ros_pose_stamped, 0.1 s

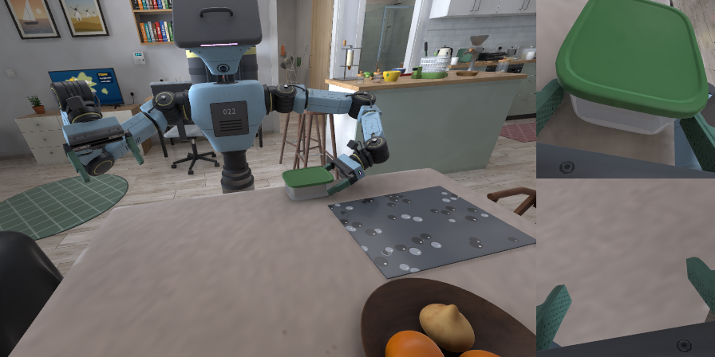R 479 -291 194, 52 41 -75, 61 -79 0, 110. L 386 284 23, 6 -89 -44, -100 -6 -1, 110. Camera 1068 -4 421, -88 13 -46, 17 98 -5
right_pose: {position: {x: 0.4795, y: -0.2906, z: 0.1945}, orientation: {x: -0.885, y: -0.302, z: -0.334, w: 0.115}}
right_gripper: {position: 0.1100}
left_pose: {position: {x: 0.3860, y: 0.2838, z: 0.0231}, orientation: {x: 0.617, y: -0.584, z: 0.385, w: 0.360}}
left_gripper: {position: 0.1100}

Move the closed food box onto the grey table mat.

right_pose: {position: {x: 0.4795, y: -0.2907, z: 0.1943}, orientation: {x: -0.885, y: -0.302, z: -0.334, w: 0.115}}
left_pose: {position: {x: 0.3867, y: 0.2641, z: 0.0231}, orientation: {x: 0.617, y: -0.584, z: 0.386, w: 0.359}}
